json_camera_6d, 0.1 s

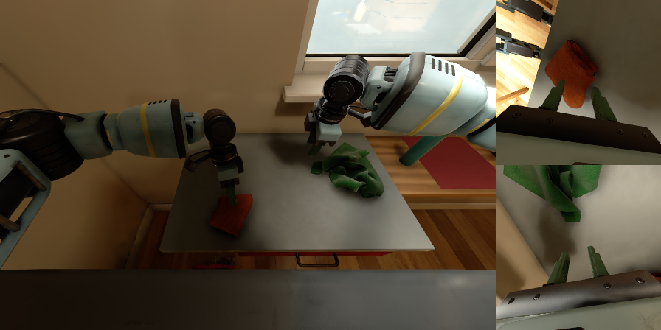R 193 -57 512, 1 51 86, -9 86 -50, 36. L -50 87 503, 9 85 53, -26 -49 83, 50. Base. Head 0 52. Camera 654, 0 -62 -79
{"right": {"position": [0.193, -0.057, 0.512], "rotation": [0.996, 0.073, -0.056, -0.092, 0.859, -0.503], "gripper": 0.036}, "left": {"position": [-0.050, 0.087, 0.503], "rotation": [-0.962, 0.209, -0.176, -0.259, -0.490, 0.832], "gripper": 0.050}, "base": [0.000, 0.000, 0.000], "head": [0.001, 0.907]}

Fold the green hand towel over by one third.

{"right": {"position": [0.193, -0.057, 0.512], "rotation": [0.996, 0.073, -0.056, -0.092, 0.859, -0.503], "gripper": 0.036}, "left": {"position": [-0.046, 0.060, 0.485], "rotation": [-0.966, 0.207, -0.156, -0.244, -0.521, 0.818], "gripper": 0.050}, "base": [0.000, 0.000, 0.000], "head": [0.002, 0.908]}
